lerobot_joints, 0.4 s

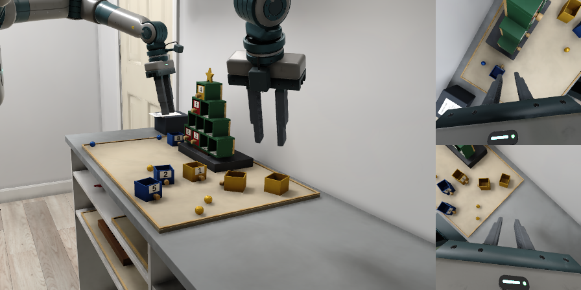R joints -29 138 -8 113 -32 20 -39, 562 -438 207, 31 22 -93, 58 -82 0, 34. L joints 101 43 -112 105 -88 63 11, 631 212 140, 13 -14 -98, -75 -66 0, 34. Torso joints 698. Base. Camera 85 -1043 395, 49 83 -26, 86 -50 3
{"right_j1.pos": -28.5, "right_j2.pos": 138.1, "right_j3.pos": -8.0, "right_j4.pos": 113.3, "right_j5.pos": -31.8, "right_j6.pos": 20.1, "right_j7.pos": -39.0, "right_grip.pos": 27, "left_j1.pos": 101.2, "left_j2.pos": 43.4, "left_j3.pos": -112.0, "left_j4.pos": 104.7, "left_j5.pos": -88.3, "left_j6.pos": 63.1, "left_j7.pos": 11.3, "left_grip.pos": 27, "t1.pos": 697.8, "forward.pos": 0.0, "left.pos": 0.0, "turn_left.pos": 0.0}

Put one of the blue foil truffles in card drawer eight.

{"right_j1.pos": -28.5, "right_j2.pos": 138.1, "right_j3.pos": -8.0, "right_j4.pos": 113.3, "right_j5.pos": -31.8, "right_j6.pos": 20.1, "right_j7.pos": -39.0, "right_grip.pos": 27, "left_j1.pos": 97.3, "left_j2.pos": 45.0, "left_j3.pos": -115.4, "left_j4.pos": 92.7, "left_j5.pos": -85.6, "left_j6.pos": 69.0, "left_j7.pos": -32.7, "left_grip.pos": 27, "t1.pos": 697.7, "forward.pos": 0.0, "left.pos": 0.0, "turn_left.pos": 0.0}
